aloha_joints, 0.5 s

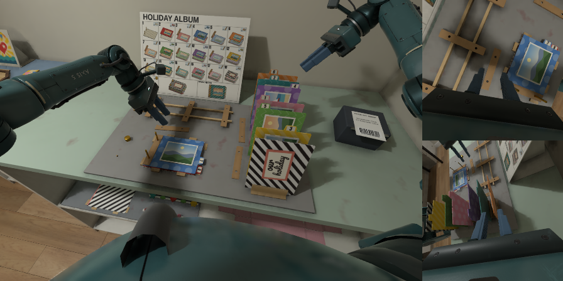R joints 80 49 -48 37 101 -107 -67, 555 -428 202, 10 66 -74, 88 -41 -24, 22. L joints 85 10 -94 47 -65 73 -73, 588 15 67, -10 -43 -90, -97 24 -1, 37. Torso joints 345. Base. Head -14 49. Camera 105 -19 471, 64 -16 -75, -25 -97 0
[1.482, 0.182, -1.646, 0.817, -1.141, 1.280, -1.272, 0.33, 1.390, 0.859, -0.835, 0.641, 1.768, -1.873, -1.167, 0.20, 0.345, 0.000, 0.000, 0.000, -0.248, 0.849]

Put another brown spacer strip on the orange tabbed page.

[1.470, 0.085, -1.638, 0.629, -1.133, 1.379, -1.461, 0.33, 1.390, 0.858, -0.835, 0.640, 1.767, -1.873, -1.167, 0.20, 0.345, 0.000, 0.000, 0.000, -0.246, 0.847]
